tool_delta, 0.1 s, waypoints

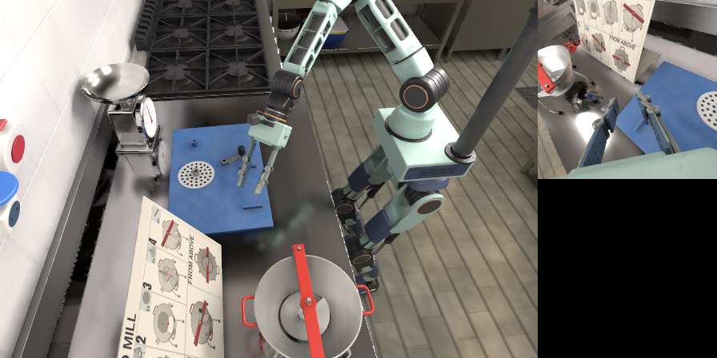R -45 721 592, -35 72 -60, -86 1 50, 41. Base. Camera 881, 1 77 64, 100 -1 0

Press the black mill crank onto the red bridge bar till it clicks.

R450562487487499512500 B500500500
